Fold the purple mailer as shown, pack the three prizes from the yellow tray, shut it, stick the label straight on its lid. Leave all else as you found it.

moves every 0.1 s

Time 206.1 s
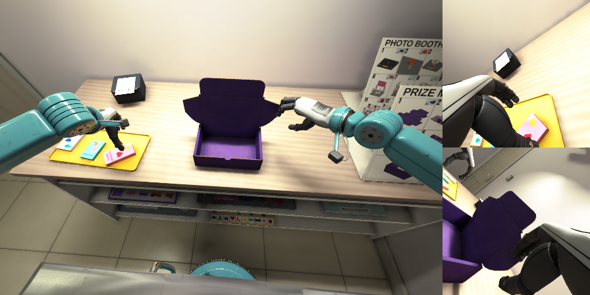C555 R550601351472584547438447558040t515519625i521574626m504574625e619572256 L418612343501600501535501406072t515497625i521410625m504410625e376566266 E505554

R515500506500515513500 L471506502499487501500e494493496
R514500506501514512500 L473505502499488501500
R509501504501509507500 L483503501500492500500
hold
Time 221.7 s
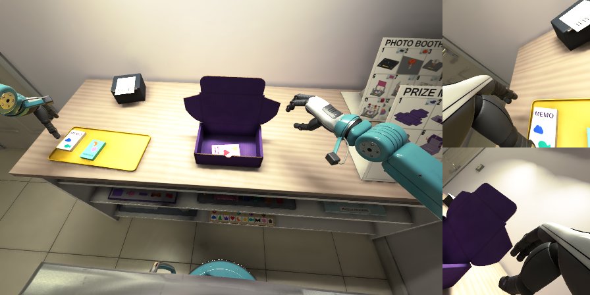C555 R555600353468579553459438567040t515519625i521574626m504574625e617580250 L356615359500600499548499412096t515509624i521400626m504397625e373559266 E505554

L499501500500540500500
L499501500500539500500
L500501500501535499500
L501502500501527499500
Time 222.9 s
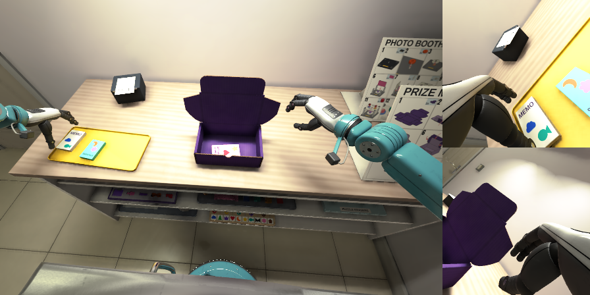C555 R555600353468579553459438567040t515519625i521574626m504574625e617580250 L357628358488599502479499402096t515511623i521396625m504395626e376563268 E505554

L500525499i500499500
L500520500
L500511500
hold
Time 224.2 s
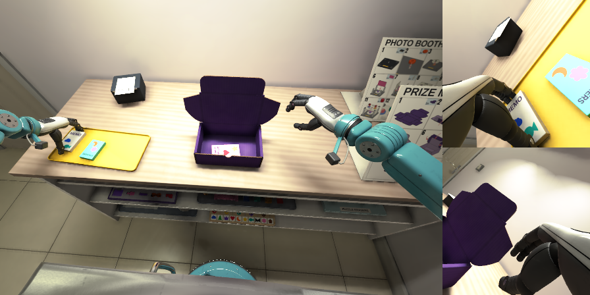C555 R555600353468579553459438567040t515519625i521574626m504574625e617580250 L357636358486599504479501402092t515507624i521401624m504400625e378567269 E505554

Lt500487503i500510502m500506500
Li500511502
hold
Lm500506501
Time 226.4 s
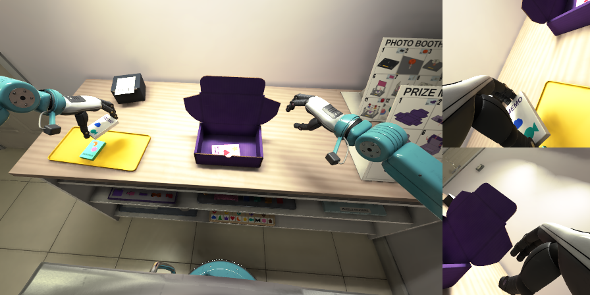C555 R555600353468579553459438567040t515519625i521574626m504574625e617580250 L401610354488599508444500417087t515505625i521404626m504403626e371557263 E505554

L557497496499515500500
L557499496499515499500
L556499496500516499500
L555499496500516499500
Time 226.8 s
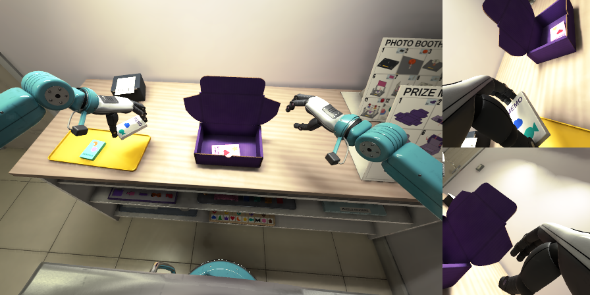C555 R555600353468579553459438567040t515519625i521574626m504574625e617580250 L428609352490599511425500434087t515505625i521404626m504403626e376563270 E505554

L555499496500516500500
L555500496500517500500
L555501496500518500500
L554502495500519499500
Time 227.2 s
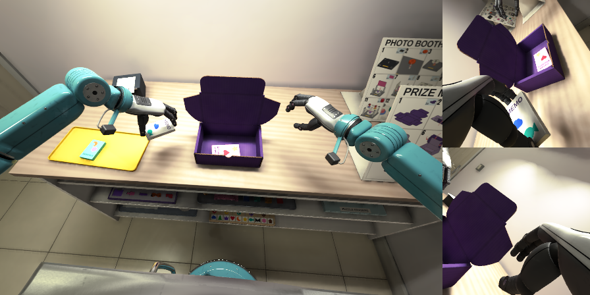C555 R555600353468579553459438567040t515519625i521574626m504574625e617580250 L452610350493599513410499456087t515505625i521404626m504403626e386569280 E505554

L554501496500519499500
L554501496500519500500
L554502496500518500500
L553503496500517499500
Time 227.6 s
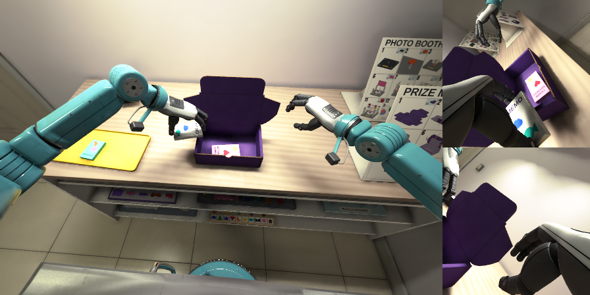C555 R555600353468579553459438567040t515519625i521574626m504574625e617580250 L475610349497599514402500482087t515505625i521404626m504403626e400573290 E505554

L551503496500515499500
L549504496500513500500
L547506496500512500500e536500516
L545509497501510500500e535500513
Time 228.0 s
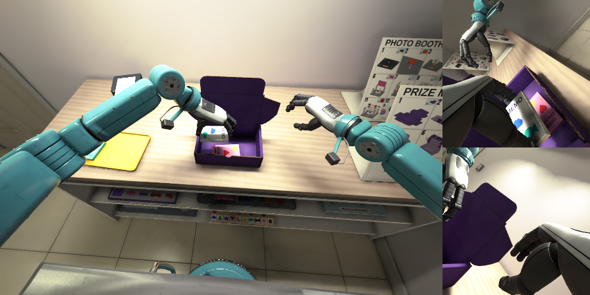C555 R555600353468579553459438567040t515519625i521574626m504574625e617580250 L496613347500599514400500501087t515505625i521404626m504403626e416574298 E505554

L541511497501508500500
L525508498t499490502m501504500
hold
L500500500500500499500
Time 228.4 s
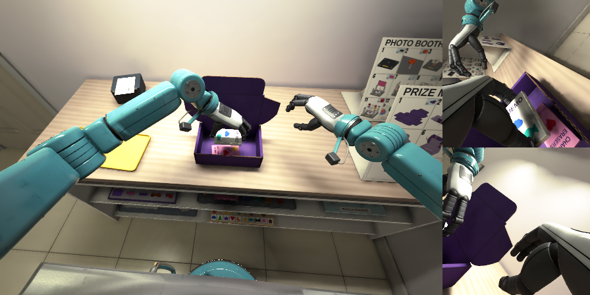C555 R555600353468579553459438567040t515519625i521574626m504574625e617580250 L505615347501599515400500507088t514506625i521404626m504403626e425575300 E505554

hold
hold
L497513501500498500500
L494527502500497500500
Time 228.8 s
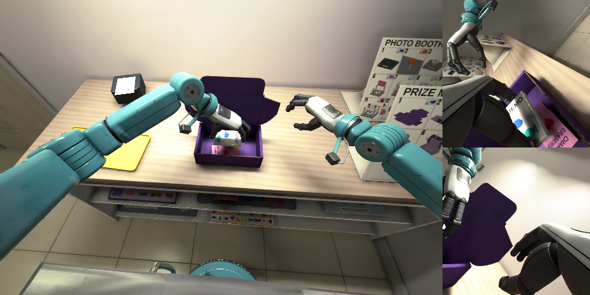C555 R555600353468579553459438567040t515519625i521574626m504574625e617580250 L504619347501599514400500505088t514506625i521404626m504403626e425576300 E505554

L495534502
L498531501500499500500
L500524500
L500516500
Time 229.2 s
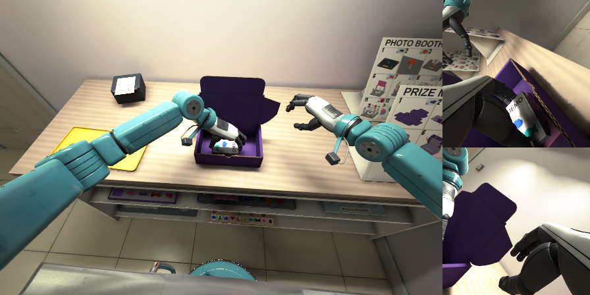C555 R555600353468579553459438567040t515519625i521574626m504574625e617580250 L503631347501599514400500504088t514506625i521404626m504403626e426581297 E505554

L501507500t501489502m500504500
hold
L500500500
hold
Lt501492502i500506501m500503500
Lt500497500i500502500m500501500
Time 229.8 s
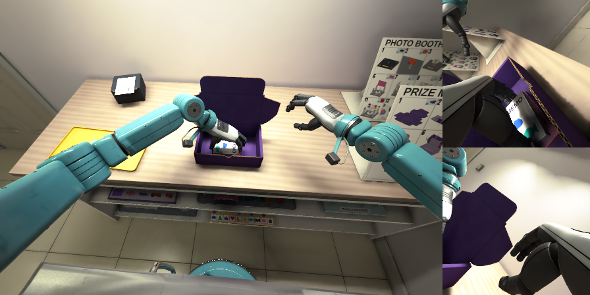C555 R555600353468579553459438567040t515519625i521574626m504574625e617580250 L503632347501599514400500504087t515506625i521404626m504403626e427581296 E505554

Lt499500500i500499500m500499500
Lt500501500i500499500m500498500
Lt500501500i500498500m500498500
Lt500502499i500498500m500497500
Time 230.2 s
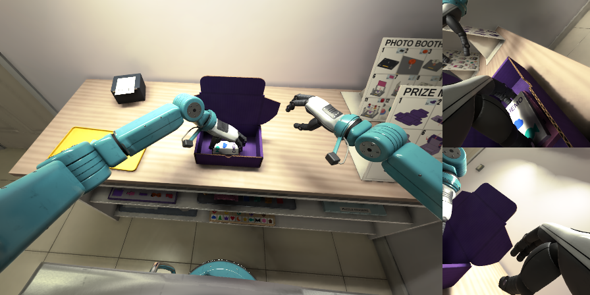C555 R555600353468579553459438567040t515519625i521574626m504574625e617580250 L503632347501599514400500504091t515507624i521402626m504402626e427581296 E505554

Lt500503499i500494499m500493500
Li500494499
Lt500503499
Lm500498499
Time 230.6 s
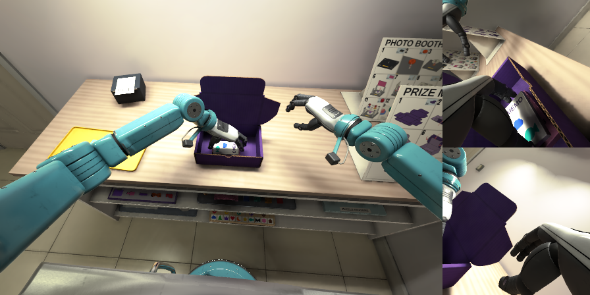C555 R555600353468579553459438567040t515519625i521574626m504574625e617580250 L503632347501599514400500504096t515510624i521395625m504395626e427581296 E505554

Li500499500
Lt500501500
hold
hold
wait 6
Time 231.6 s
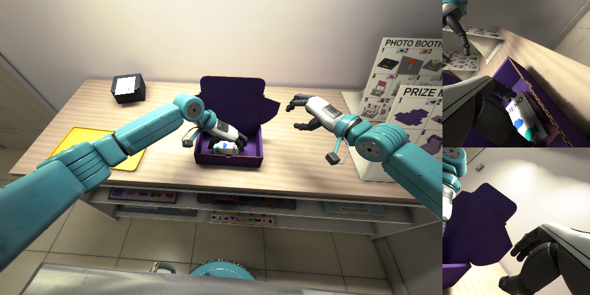C555 R555600353468579553459438567040t515519625i521574626m504574625e617580250 L503632347501599514400500504096t515512623i521395625m504394625e427581296 E505554

L500498500
L500488500
L500479500
L500484500
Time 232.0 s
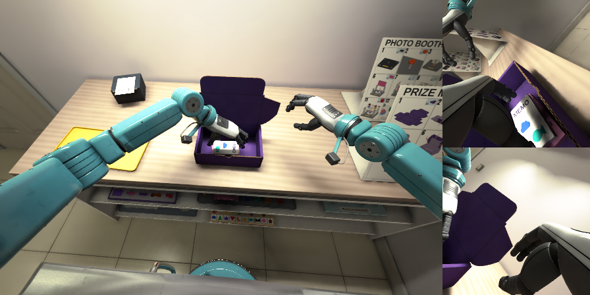C555 R555600353468579553459438567040t515519625i521574626m504574625e617580250 L503626347501599515400500504096t515512623i521395625m504394625e426580297 E505554

L500494500
hold
hold
L495481499500496500500t500498501i500503501m500503500
L488464499500491500500t500496501m500502500
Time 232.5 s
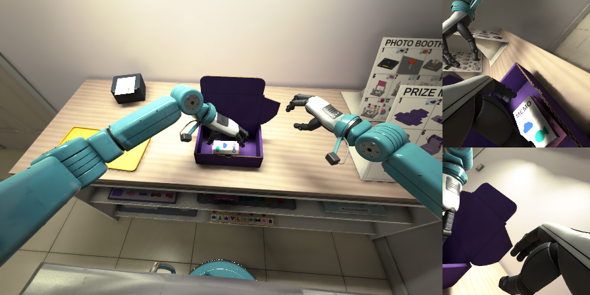C555 R555600353468579553459438567040t515519625i521574626m504574625e617580250 L503625347501599514400500503096t515512623i521396625m504394625e424579298 E505554

L476465499499488500500t501483504i499511503m500507501
L466476500498486500500t500498500i500501500m500502500
L455485501497484500500i500498499m500501500
L448489502496483500500e459492485
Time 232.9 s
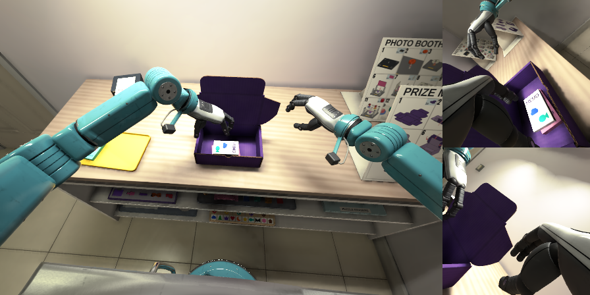C555 R555600353468579553459438567040t515519625i521574626m504574625e617580250 L489611347498599512402500481089t515505625i521403627m504398625e411575295 E505554

L447494501496484499500e460492482
L450498501498484499500t500501500
L451500501498484499500
L451501501498484500500
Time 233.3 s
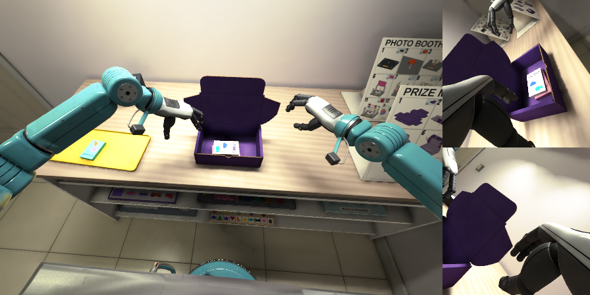C555 R555600353468579553459438567040t515519625i521574626m504574625e617580250 L467610347497600507409500458093t515508624i521403627m504398625e395573286 E505554

L451501501498484500500
L451501501499485499500
L450501501499485499500
L449501501499484499500
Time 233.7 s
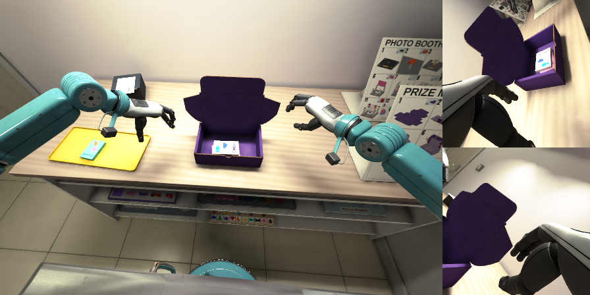C555 R555600353468579553459438567040t515519625i521574626m504574625e617580250 L445610347497600505421500438093t515508624i521403627m504398625e383569276 E505554

L449502502499484499500
L449503501499484500500
L449503501499484500500
L448503501499484499500
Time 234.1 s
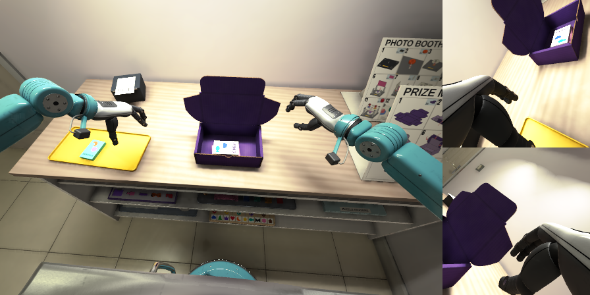C555 R555600353468579553459438567040t515519625i521574626m504574625e617580250 L426611348497600503436500423093t515508624i521403627m504398625e374562266 E505554

L447504501499484499500
L447505501499484499500
L447507501499484499500
L447507501499484500500
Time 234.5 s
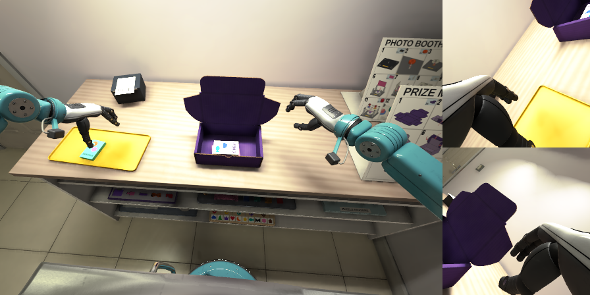C555 R555600353468579553459438567040t515519625i521574626m504574625e617580250 L401613348499600500459500409093t515508624i521403627m504398625e369555259 E505554

L446508501500484500500
L449508501500485500500
L468506501500491500500
L489502500500497500500
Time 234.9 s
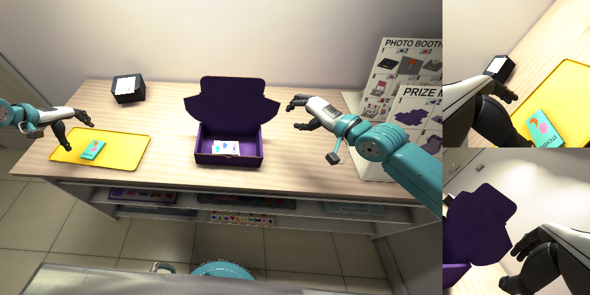C555 R555600353468579553459438567040t515519625i521574626m504574625e617580250 L381616348500600500477500403093t515508624i521403627m504398625e368552256 E505554

hold
L500500500
hold
L501504500
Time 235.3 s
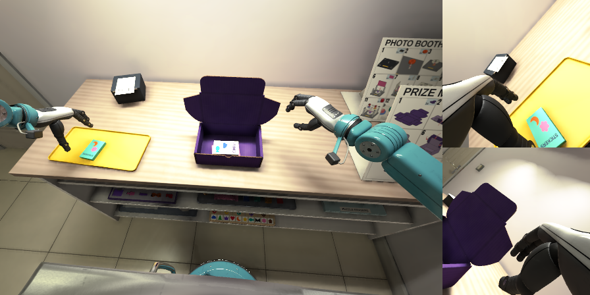C555 R555600353468579553459438567040t515519625i521574626m504574625e617580250 L381616348500600500478500403093t515508624i521403627m504398625e367552256 E505554

L501519501e503508504
L501536501e506516506
L501539501500501500500
L501533500
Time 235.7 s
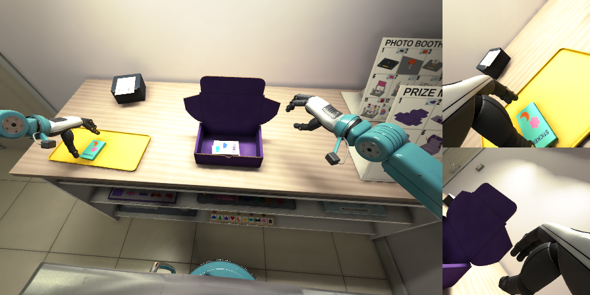C555 R555600353468579553459438567040t515519625i521574626m504574625e617580250 L381628349500600500477500403093t515508624i521403627m504398625e370558258 E505554

L500525500
L500519500
L500511500
hold
